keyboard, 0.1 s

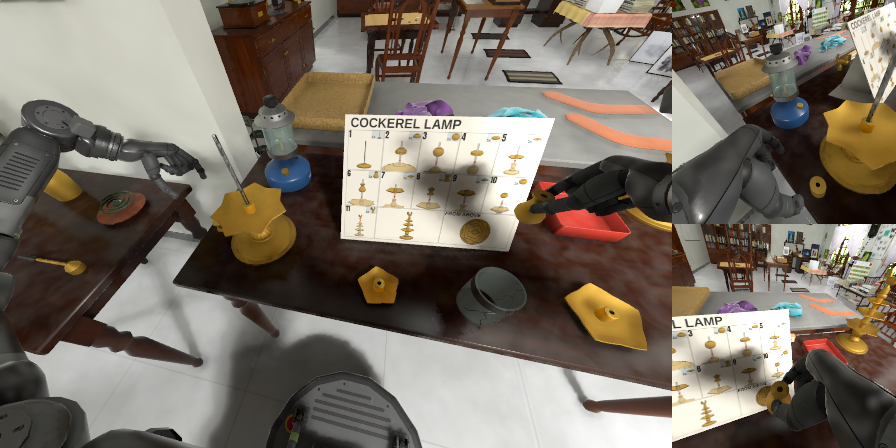R 318 267 249, -36 87 34, 69 0 73, 8, tips 16 31 124, 15 64 126, 6 45 63, -10 43 56, -22 42 51. L -383 359 428, 35 91 -21, -52 0 -85, 43, tips 15 -7 124, 15 -87 125, 6 -43 74, -10 -41 66, -22 -39 60. Base. Camera 499, -3 78 62, 100 4 0

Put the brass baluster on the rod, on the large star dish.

R> a22 r7 w5 q2 x8
